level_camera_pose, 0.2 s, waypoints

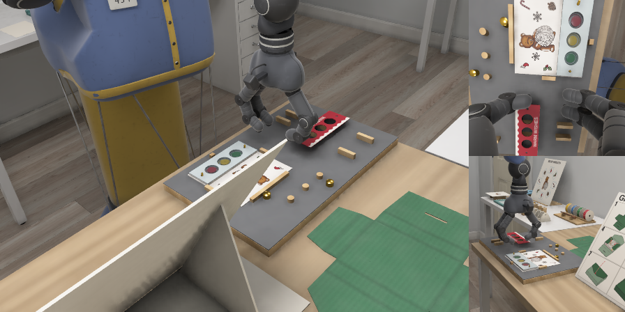R 49 526 800, -1 100 0, -72 -1 69, 49, tips 0 -37 159, 15 35 161, -15 35 160. Base. Camera 579, -4 59 81, 100 7 0
R512632450499600500428499569049t500500500i500500500m500500500 B500500500

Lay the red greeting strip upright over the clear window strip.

R533632460500600501428500569049 B500501500
